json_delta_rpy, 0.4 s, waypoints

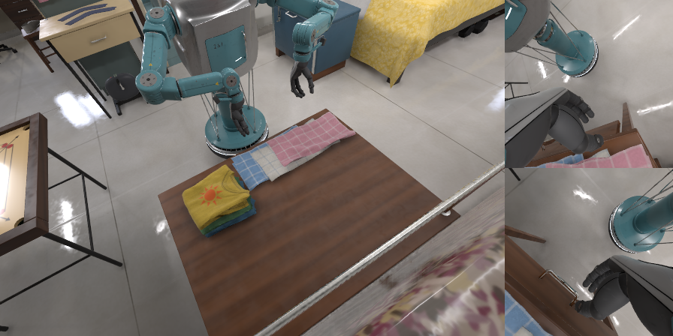R 547 -143 725, 79 0 -61, -61 0 -79, 28, tips 15 25 124, 21 68 125, 4 68 125. L 568 154 795, 63 6 -77, 73 31 62, 35, tips 15 -22 124, 21 -72 125, 4 -72 125. Base. Camera 1204 -400 1430, -55 21 -81, 51 85 -12

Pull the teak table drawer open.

{"right": {"position": {"x": 9.9, "y": -18.1, "z": -42.4}, "rotation": {"roll": 0.0, "pitch": -1.6, "yaw": 0.0}, "grip": 0.28, "thumb": {"thumb_x": 0.2, "thumb_y": 0.3, "thumb_z": 0.0}, "index": {"index_x": 0.0, "index_y": 0.1, "index_z": 0.0}, "middle": {"middle_x": 0.0, "middle_y": -0.1, "middle_z": 0.0}}, "left": {"position": {"x": 1.8, "y": 4.6, "z": 20.0}, "rotation": {"roll": -8.2, "pitch": 11.9, "yaw": 12.9}, "grip": 0.42, "thumb": {"thumb_x": 0.5, "thumb_y": 3.1, "thumb_z": 0.0}, "index": {"index_x": 0.0, "index_y": -2.7, "index_z": 0.0}, "middle": {"middle_x": 0.0, "middle_y": -3.2, "middle_z": 0.0}}, "base": {"forward": 0.1, "left": 0.0, "turn_left": 0.0}}
